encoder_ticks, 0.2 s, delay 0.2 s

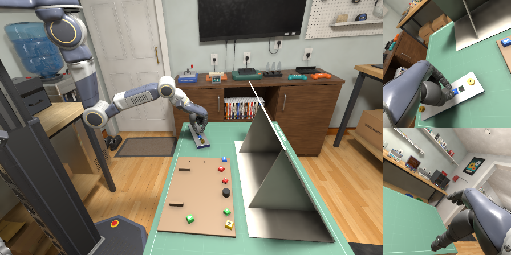R joints 59 96 -135 128 -23 -74 127, 485 -237 250, 64 -5 -77, 76 -6 64, 96, tips 15 -12 123, 21 106 124, 4 106 125, -13 107 122, -28 104 102. L joints 44 5 -17 99 -7 -67 13, 433 410 51, 0 0 -100, -77 -64 0, 0, tips 15 -38 125, 16 -56 126, 6 -44 74, -10 -40 66, -21 -39 59. Torso joints 689. Base. Camera 734 -234 471, -40 77 -49, 90 43 -7
2724,3142,509,3504,1789,1208,3491,96,15,-12,123,21,106,124,4,106,125,-13,107,122,-28,104,102,2553,2100,1858,3176,1973,1282,2194,0,15,-38,125,16,-56,126,6,-44,74,-10,-40,66,-21,-39,59,689,0,0,2048

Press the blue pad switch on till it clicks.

2724,3142,509,3503,1789,1208,3491,96,15,-12,123,21,106,124,4,106,125,-13,107,122,-28,104,102,2553,2089,1860,3156,1970,1313,2194,0,19,-75,106,24,-19,106,6,-44,71,-10,-40,63,-21,-39,56,689,0,0,2048
